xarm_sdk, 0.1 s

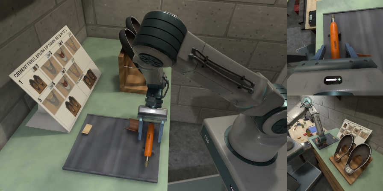R 364 -139 30, 20 63 -75, 95 -31 0, 65. Camera 501 311 665, -17 -73 -66, -98 19 4
arm.set_servo_cartesian([363.6, -139.2, 29.6, -179.8, -41.8, 71.9])
arm.set_gripper_position(502)

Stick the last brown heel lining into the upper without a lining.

arm.set_servo_cartesian([363.5, -139.1, 29.4, -179.8, -41.7, 71.9])
arm.set_gripper_position(538)
